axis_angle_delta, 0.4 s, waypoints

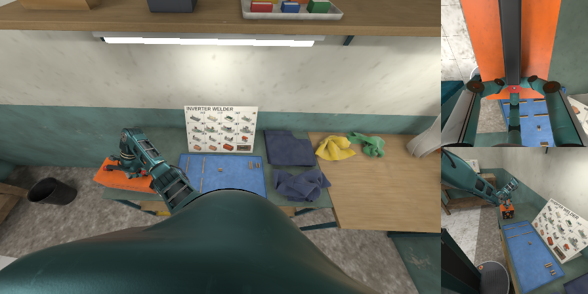R 311 454 146, -1 0 -100, 88 -48 0, 19, tips 0 -18 151, 15 9 151, -16 9 151. Base. Camera 99 14 844, 53 10 -84, 19 -98 0

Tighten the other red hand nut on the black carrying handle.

position: -0.1 0.0 0.2; rotation: 0.14 0.03 -0.99 3.5; gripper: 0.0; thumb: 0.0 1.5 -0.7; index: -1.8 -1.0 -1.0; middle: 1.9 -1.1 -1.1
base: 0.0 0.0 0.0
